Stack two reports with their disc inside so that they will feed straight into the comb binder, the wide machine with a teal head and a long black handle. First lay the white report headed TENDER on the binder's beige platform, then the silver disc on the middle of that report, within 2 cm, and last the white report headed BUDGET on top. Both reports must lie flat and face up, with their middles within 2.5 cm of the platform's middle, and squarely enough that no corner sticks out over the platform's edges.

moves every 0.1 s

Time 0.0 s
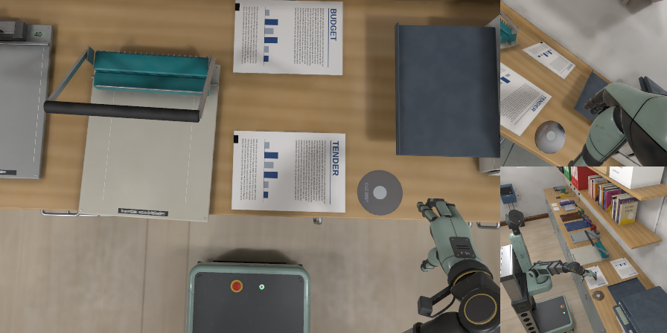C584 R583711238500600500503500600096t515488623i521606624m504606625r487607622e569672197

R500499501
R498488507
R496469518499500499500
R493452528499500498500
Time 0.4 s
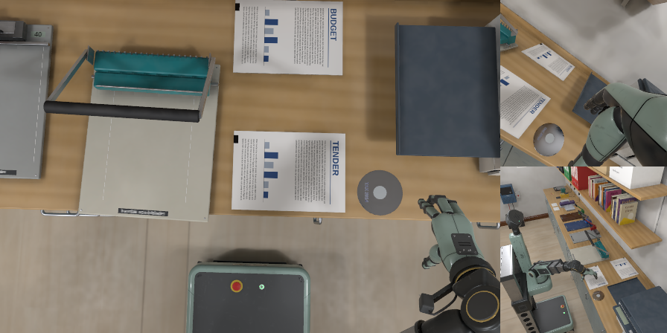C584 R583706240500600500503500600096t515488623i521606624m504606625r487607622e568669199

R492441534499500497500
R491437535499500497500
R492435536
R491435536499501498500
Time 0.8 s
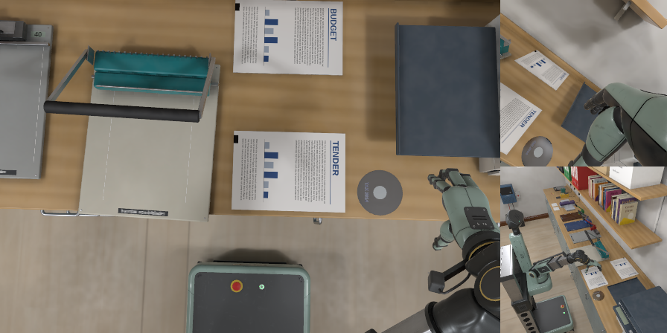C584 R580687251503600498504501600096t515488623i521606624m504606625r487607622e567653209

R491435536499501498500
R491435536499501498500
R491436536499500498500
R493447530499500498500
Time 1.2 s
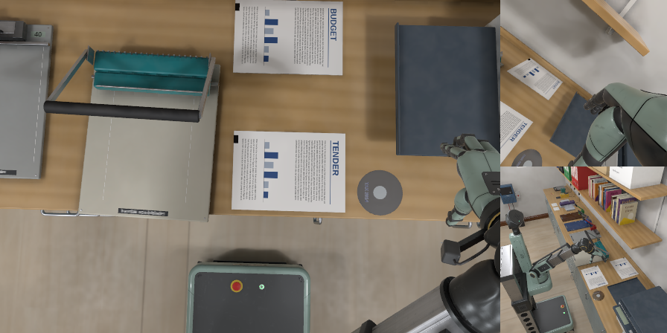C584 R578667262506600497504503600096t515488623i521606624m504606625r487607622e565634220

R495466520
hold
hold
hold
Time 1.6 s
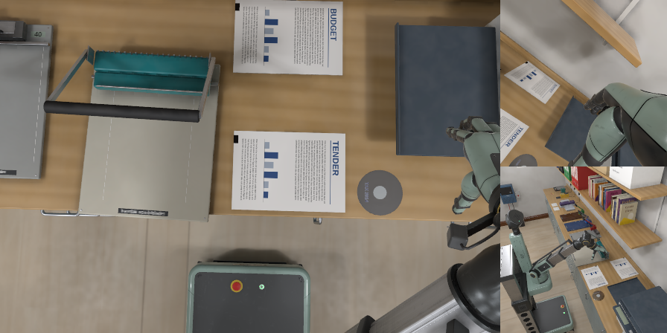C584 R577661265507600497504503600096t515488623i521606624m504606625r487607622e564626225

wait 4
R500501500
R500504500e500505500
R500509501e500509500
R500514501e500514500
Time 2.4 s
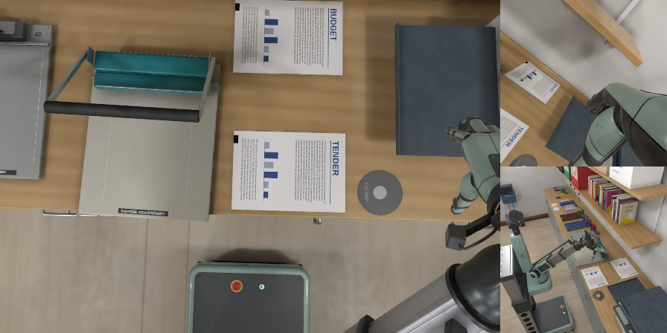C584 R577663265507600497504503600096t515488623i521606624m504606625r487607622e564627225

R500518501e500518500
R500522501e500522500
R500526501e500526500
R500529501e500529500
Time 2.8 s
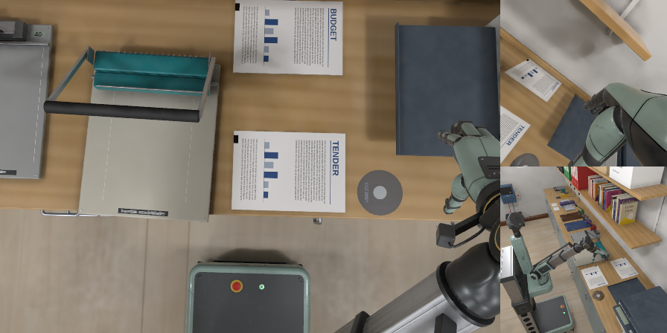C584 R577670265507600497504503600096t515488623i521606624m504606625r487607622e564633225

R500531501e500531500
R500530500e499531500
R500531500e499531500
R500529500e500529500
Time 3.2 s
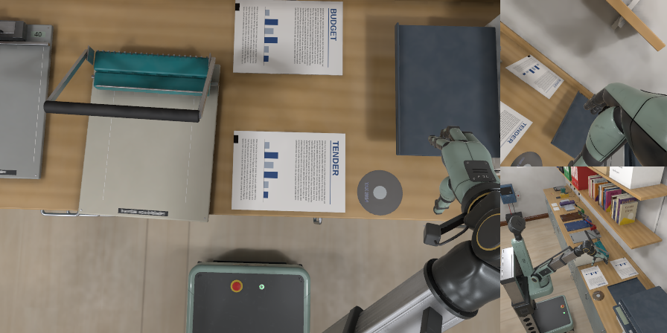C584 R577679265507600497504503600096t515488623i521606624m504606625r487607622e564643225

R500521501e500521500
R500513501e500513500
R500507501e500508500
R500511501e500512501
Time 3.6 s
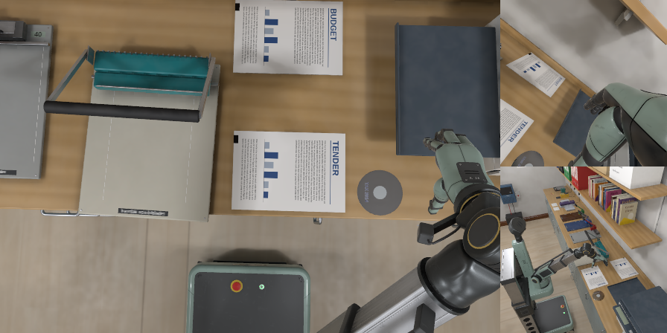C584 R577684265507600497504503600096t515488623i521606624m504606625r487607622e564648225

R500517501e500518501
R500523501e500524501
R500527500e499527500
R500528500e499528500
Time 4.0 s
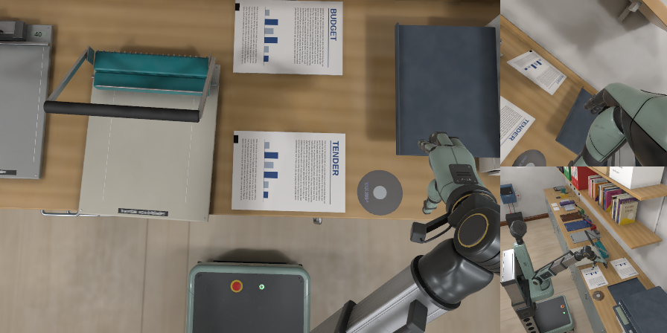C584 R577691265507600497504503600096t515488623i521606624m504606625r487607622e564655225

R500526500e499526500
R500523501e500524500
R500525501e500525500
R500527501e499527500
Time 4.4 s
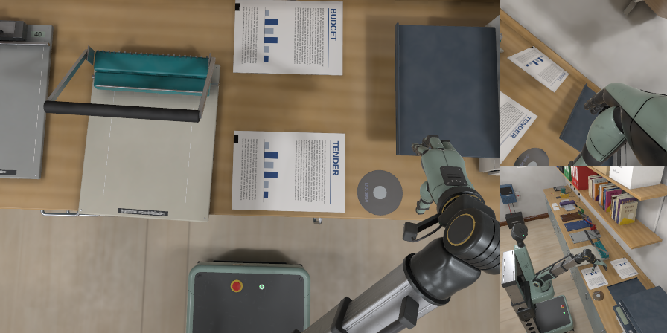C584 R577699265507600497504503600096t515488623i521606624m504606625r487607622e564662225

R500528501e500528500
R500528501e500528500
R500525500e500526500
R500528500e499528500
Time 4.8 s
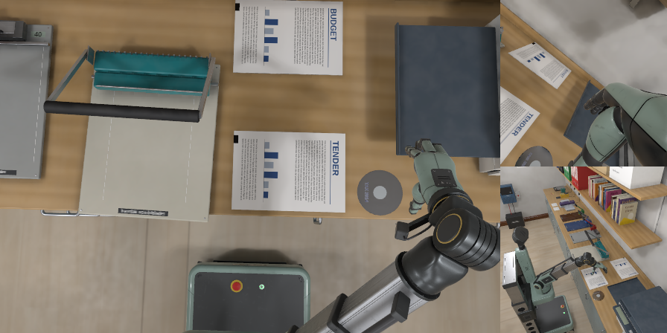C584 R577707265507600497504503600096t515488623i521606624m504606625r487607622e564671225

R500528500e499529500
R500530501e500530500
R500530501e500530500
R500529501e499529500
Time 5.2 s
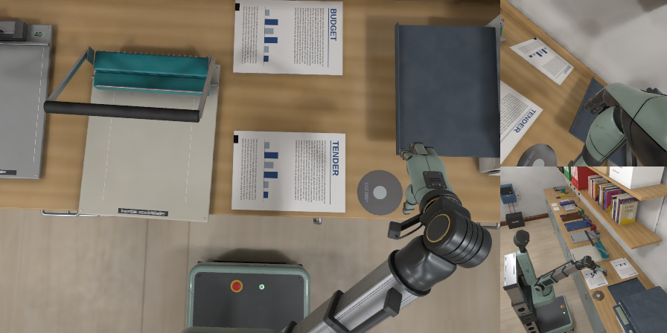C584 R577717265507600497504503600096t515488623i521606624m504606625r487607622e564680225

R500530501e500530500
R500530500e500531500
R500531500e499531500
R500530500e499530500
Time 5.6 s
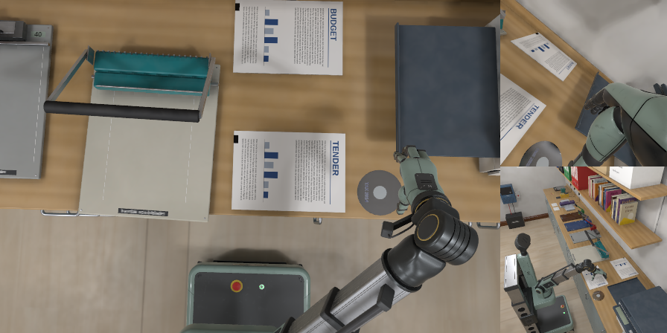C584 R577726265507600497504503600096t515488623i521606624m504606625r487607622e564689225

R500528501e500528500
R500525501e500526501
R500527501e499527501
R500528500e499529500
